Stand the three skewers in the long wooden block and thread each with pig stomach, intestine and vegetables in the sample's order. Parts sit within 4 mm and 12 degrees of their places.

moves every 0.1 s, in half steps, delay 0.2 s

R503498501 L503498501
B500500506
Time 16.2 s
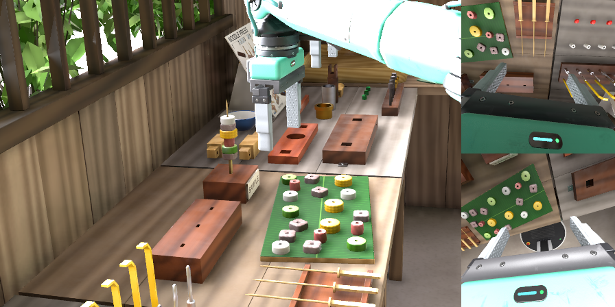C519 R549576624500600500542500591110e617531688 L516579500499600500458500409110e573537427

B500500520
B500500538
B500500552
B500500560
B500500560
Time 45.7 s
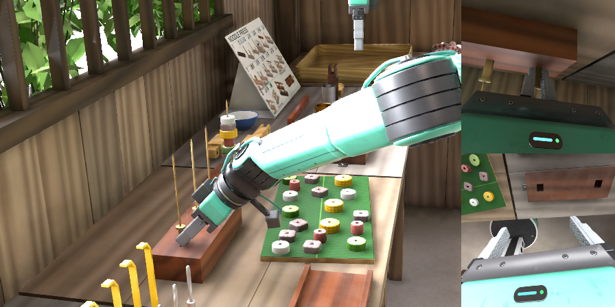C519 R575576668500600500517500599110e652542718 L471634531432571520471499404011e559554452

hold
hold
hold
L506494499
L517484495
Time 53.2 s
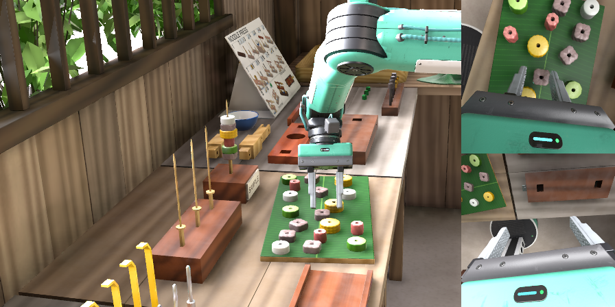C519 R575576668500600500517500599110e652543718 L542640571494587451401501514042e551544518

hold
hold
hold
hold
hold
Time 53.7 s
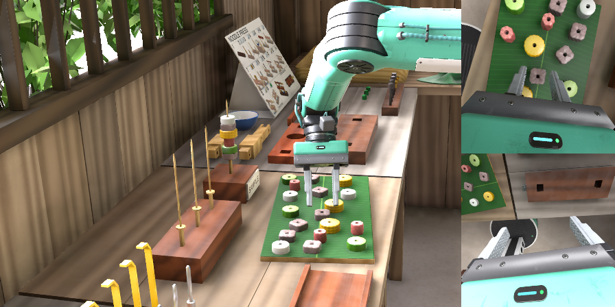C519 R575576668500600500517500599110e652543718 L541639571495587451401502514042e551544517

L501512497499502503500
L499524498498504505500
L499526498
L499518498499502503500
L501508497501502502500
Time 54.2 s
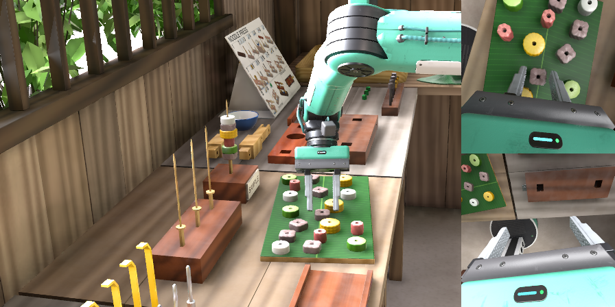C519 R575576668500600500517500599110e652543718 L541643571493587451401501516042e551546519

hold
hold
hold
L501498497500500500497
L501500497500500500496
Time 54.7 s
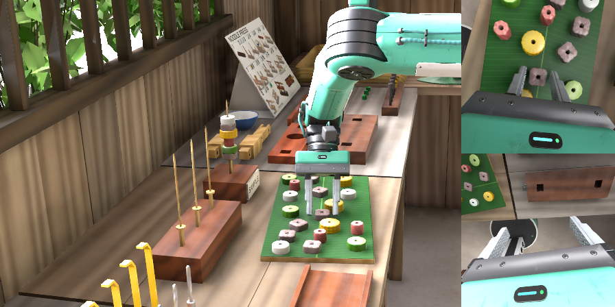C519 R575576668500600500517500599110e652543718 L541644571492587451401500516042e551547519

L501500497500500500497
L502498499
L502498499500500500497
hold
L501498497500500500497
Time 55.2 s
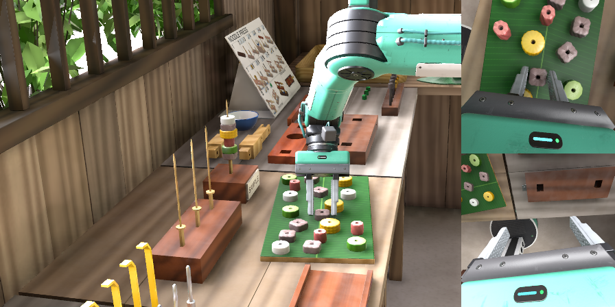C519 R575576668500600500517500599110e652543718 L541644571492587451401500516033e551547519

hold
L501498497500500500497
hold
L502496499
L502480499
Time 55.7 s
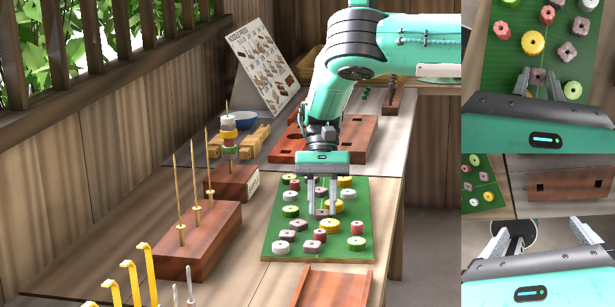C519 R575576668500600500517500599110e652543718 L540644571492586450401500516030e551547519

L501460497500502500500
L492440491504508498500e498458481
L481432482505516496500e498450464
L468436470508524494500e496452451
L459450465510532493500
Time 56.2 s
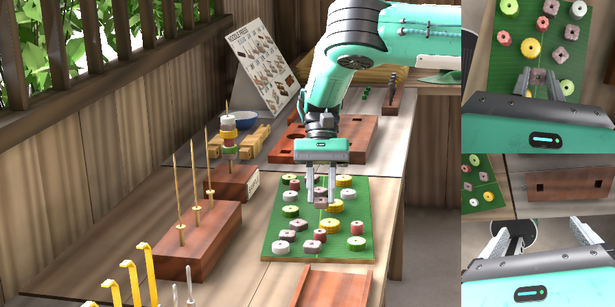C519 R575576668500600500517500599110e652542718 L538633570490587453403501522030e551539515

L453458461510536493500
L456464463508536494500
L455464461508538494500
L454464463507538495500
L453464461507538497500
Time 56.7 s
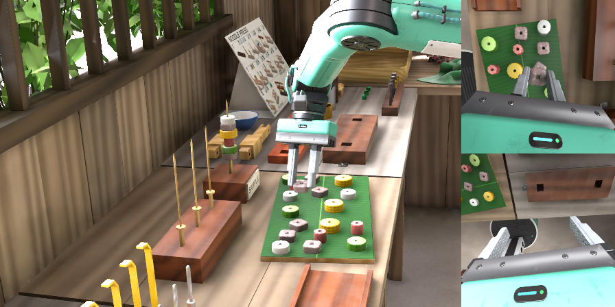C519 R575576668500600500517500599110e652543718 L527623561482592464415503552030e550531497

L454464463507538497500e509478440
L456464463506538499500
L456464463504538500500
L456464463504538500500
L453464461505538502500
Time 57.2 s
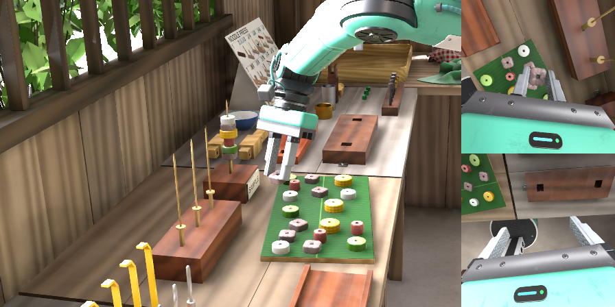C519 R575576668500600500517500599110e652543718 L514614551474594477437501578030e553525481

L456464463504538505500
L456464463502538506500e515492450
L454464463502538506500e516492452
L454464463502538506500e517494453
L456464463501538506500
